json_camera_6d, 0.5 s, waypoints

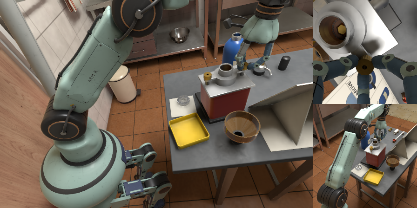R 293 -132 553, 2 69 73, 85 -39 35, 19, tips 0 -19 147, 15 10 146, -14 6 145. Base. Camera 583, -20 -65 -73
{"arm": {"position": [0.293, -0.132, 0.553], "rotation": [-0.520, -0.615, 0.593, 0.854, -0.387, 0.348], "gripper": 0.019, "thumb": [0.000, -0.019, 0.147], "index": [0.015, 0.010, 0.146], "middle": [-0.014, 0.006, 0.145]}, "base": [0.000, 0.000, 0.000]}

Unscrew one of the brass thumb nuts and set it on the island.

{"arm": {"position": [0.292, -0.134, 0.553], "rotation": [-0.995, 0.081, -0.063, -0.102, -0.719, 0.687], "gripper": 0.004, "thumb": [0.000, -0.002, 0.138], "index": [0.000, -0.004, 0.135], "middle": [0.004, 0.002, 0.137]}, "base": [0.000, 0.000, 0.000]}
